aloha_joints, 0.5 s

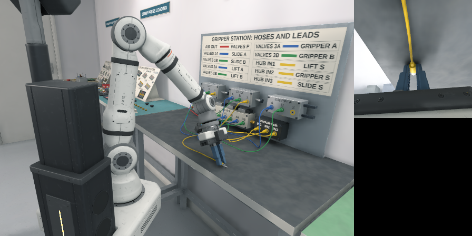R joints 49 1 136 -43 44 107, 212 -336 15, -28 -40 -87, 83 -56 -1, 12. Torso joints 345. Base. Camera -528 -422 408, 90 32 -30, 34 -94 2
[0.854, 0.021, 2.366, -0.750, 0.772, 1.869, 0.11, 0.345, 0.000, 0.000, 0.000]

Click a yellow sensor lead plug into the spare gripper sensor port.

[0.860, -0.029, 2.340, -0.707, 0.809, 1.768, 0.00, 0.345, 0.000, 0.000, 0.000]
